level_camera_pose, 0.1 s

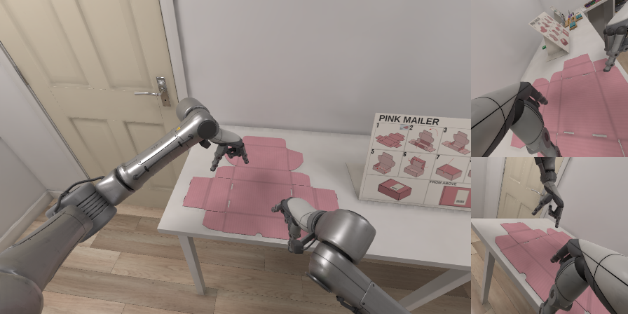R 129 568 331, -20 98 10, -22 -14 97, 71, tips 9 -10 133, 17 108 136, 6 47 80, -11 43 72. L -16 529 542, -2 100 -6, -91 -5 -40, 73, tips 9 10 133, 16 -110 135, 6 -47 80, -11 -43 71. Base. Camera 643, 0 67 74, 100 0 0
R532642333480598510478486597071t500500500i500500500m500500500r500500500 L496632385498600494409495460073t500500500i500500500m500500500r500500500 B500500500

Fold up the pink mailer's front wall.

R532642333480598510478486597072i500505498m501500501r501500500 L510639383499600498403499476073i500498500m501500501
